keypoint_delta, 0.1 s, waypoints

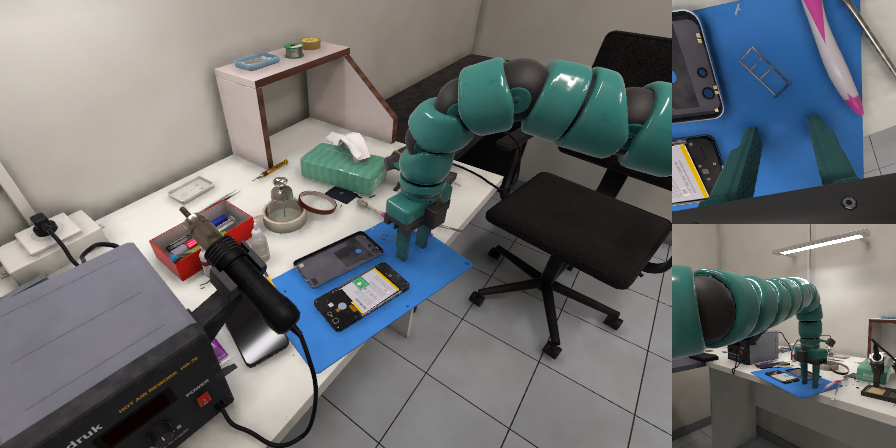R 127 457 484, 0 100 1, 78 0 63, 40. Camera 472, -1 64 77, 100 2 0

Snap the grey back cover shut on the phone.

R500502500500499499499499500
